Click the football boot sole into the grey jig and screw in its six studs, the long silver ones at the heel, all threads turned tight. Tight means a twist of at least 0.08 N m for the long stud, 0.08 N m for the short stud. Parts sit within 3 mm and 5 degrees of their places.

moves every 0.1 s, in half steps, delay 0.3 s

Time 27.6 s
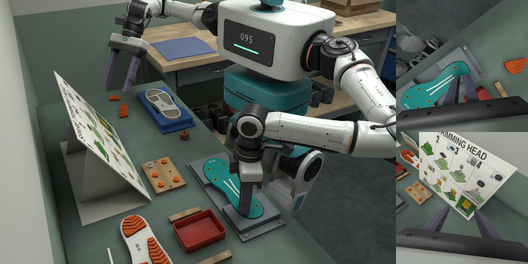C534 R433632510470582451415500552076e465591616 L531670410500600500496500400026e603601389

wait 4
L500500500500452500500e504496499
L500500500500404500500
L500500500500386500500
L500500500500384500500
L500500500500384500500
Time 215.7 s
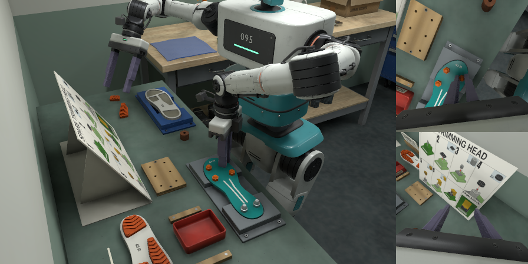C534 R433632510470582451415500552076e465591616 L521670458500600500565500576016e556571400

L501500504502614500500e500498500
L501500504502616500500
L501500504502616500500
L501500504502616500500
L501500504500616500500e497498503
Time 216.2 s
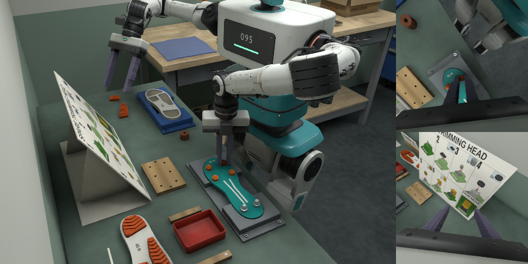C534 R433632510470582451415500552076e465590616 L520670457500600500598500478016e556570400

L503500503500616500500
L503500503500614500500
L503498503500614498500e497498503
L502498502500616498500
L502498502500616500500e502498500
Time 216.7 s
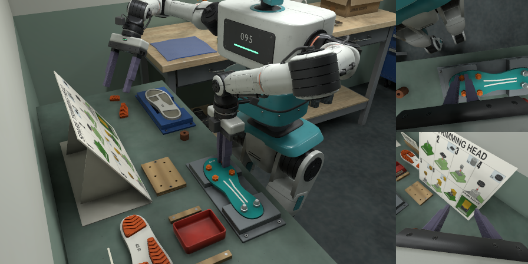C534 R433632510470582451415500552076e465590616 L520670458500600500525500403016e556571400

L502498502500608500510
L502498502500566498509
L502498502500524498500
L502498502500504500500
hold
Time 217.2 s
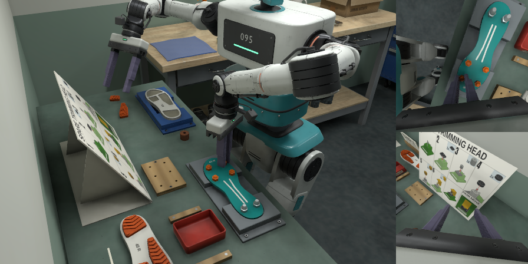C534 R433632510470582451415500552076e465591616 L520670458500600500435500424016e556571400

hold
hold
hold
L500500498500454500500e497496505
L500500498500406500500
L500500500500390500500
